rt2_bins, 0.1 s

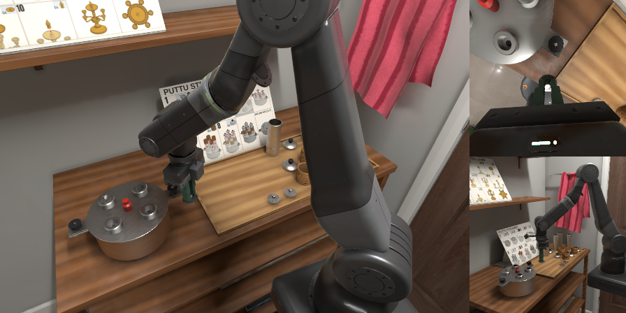R 417 253 146, 0 -1 -100, 70 -72 1, 12. Base. Camera -124 322 703, 73 -27 -63, -35 -94 -1

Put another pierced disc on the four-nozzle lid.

0 127 146 133 128 128 128 240 128 128 128
